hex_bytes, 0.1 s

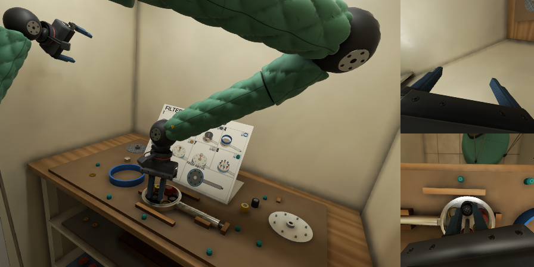R -94 437 616, -4 99 -16, -97 0 26, 25. L -465 13 898, 28 22 93, -58 82 -2, 110. Base. Camera 486, 4 32 95, 99 -12 0

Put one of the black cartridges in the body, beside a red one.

800800800800800800A38800800800800800800000800800800
